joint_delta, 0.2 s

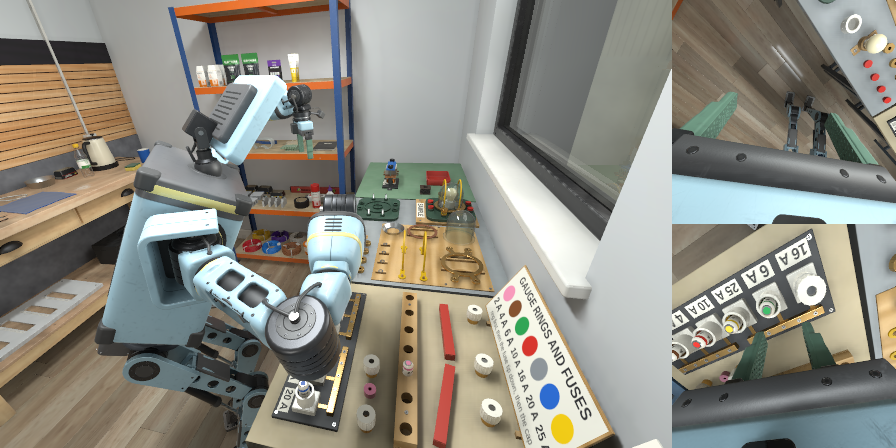R joints 113 68 -70 130 -82 102 110, 386 -298 962, 0 0 -100, 74 68 0, 44. L joints 160 47 -102 93 -61 106 -133, 479 282 1157, 0 0 -100, 0 -100 0, 110. Torso joints 377. Base. Camera 164 -874 1461, 30 83 -47, 93 -37 -6

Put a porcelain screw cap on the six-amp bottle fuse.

R490543507499494499205500 L501500500499500501500500 B500500500
